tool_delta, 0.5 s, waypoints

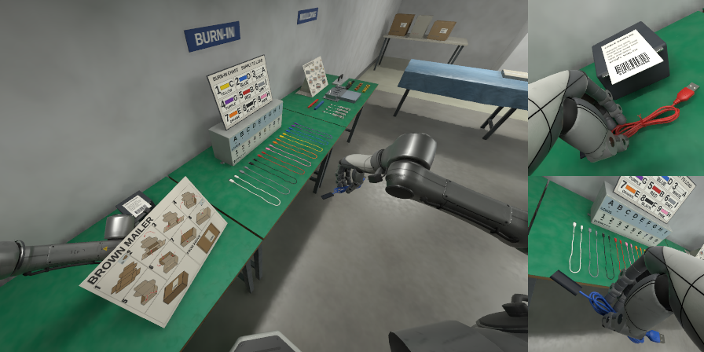R 267 472 426, 0 100 0, -46 0 89, 10, tips 15 31 135, 25 60 136, 7 54 135, -11 53 131. L -540 769 423, 11 98 14, 87 -3 -49, 15, tips 16 -35 134, 25 -65 135, 7 -67 135, -12 -62 131. Base. Head -8 45. Camera 1602, 0 71 71, 100 0 0

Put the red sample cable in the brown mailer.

R500500500500500500490t497516495i499494498m500496498r500497499 L478507435500500500485t502481493i498512496m500506498r500502499 B500500500
